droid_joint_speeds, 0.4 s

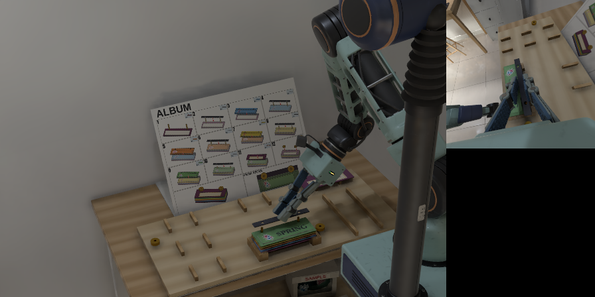R joints -19 46 -29 123 80 65 15, 416 147 103, -1 69 -73, 100 1 0, 15. Torso joints 411. Base. Camera -927 765 1214, 80 -28 -53, -36 -93 -5

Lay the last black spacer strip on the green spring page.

[0.00, 0.01, 0.01, 0.00, 0.02, -0.01, -0.01, 1.00, 0.000, 0.000, 0.000, 0.000]
